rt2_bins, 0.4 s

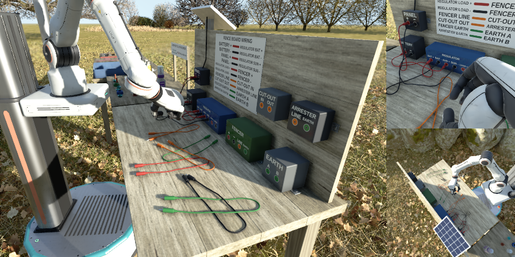R 497 -129 127, -20 51 -84, 91 42 4, 9, tips 25 45 155, 25 89 157, 9 61 105, -14 57 94, -30 56 85. Base. Camera 548 -1085 495, 7 91 -42, 100 -7 0

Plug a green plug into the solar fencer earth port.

0 111 78 129 122 128 185 239 128 128 128 128 128 128 128 128 128 128 128 128 128 128 128 128 128 128
